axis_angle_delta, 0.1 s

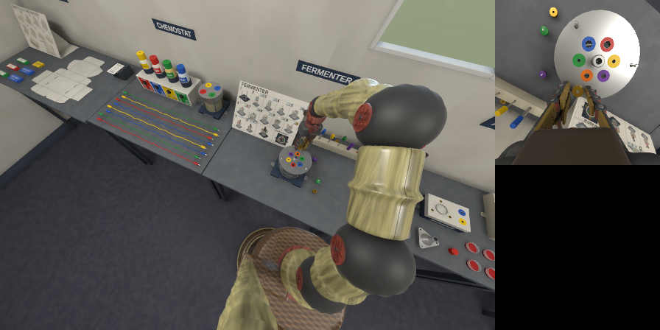R 593 148 953, -2 -1 -100, -53 85 0, 33. Base. Camera 36 218 1722, 40 17 -90, 40 -92 0

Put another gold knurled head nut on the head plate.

position: -0.1 0.0 0.7; rotation: 0.24 -0.97 -0.05 0.2
base: 0.0 0.0 0.0
